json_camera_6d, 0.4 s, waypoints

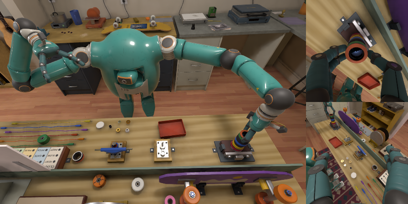R -359 -131 584, 68 73 2, -58 55 -60, 126, tips 0 -75 146, 12 74 147, -12 74 147. L 413 146 628, 5 67 75, -65 58 -48, 44, tips 0 31 146, 12 -30 147, -12 -30 147. Base. Camera 1543, -4 -67 -74
{"right": {"position": [-0.359, -0.131, 0.584], "rotation": [0.452, -0.402, -0.797, -0.577, 0.549, -0.604], "gripper": 0.126, "thumb": [0.000, -0.075, 0.146], "index": [0.012, 0.074, 0.147], "middle": [-0.012, 0.074, 0.147]}, "left": {"position": [0.413, 0.146, 0.628], "rotation": [0.755, 0.465, -0.462, -0.654, 0.584, -0.481], "gripper": 0.044, "thumb": [0.000, 0.031, 0.146], "index": [0.012, -0.030, 0.147], "middle": [-0.012, -0.030, 0.147]}, "base": [0.000, 0.000, 0.000]}

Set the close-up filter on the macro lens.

{"right": {"position": [-0.359, -0.131, 0.584], "rotation": [0.452, -0.402, -0.796, -0.577, 0.549, -0.604], "gripper": 0.126, "thumb": [0.000, -0.075, 0.146], "index": [0.012, 0.074, 0.147], "middle": [-0.012, 0.074, 0.147]}, "left": {"position": [0.412, 0.136, 0.617], "rotation": [0.738, 0.480, -0.474, -0.673, 0.573, -0.469], "gripper": 0.054, "thumb": [0.000, 0.035, 0.146], "index": [0.012, -0.035, 0.147], "middle": [-0.012, -0.035, 0.147]}, "base": [0.000, 0.000, 0.000]}
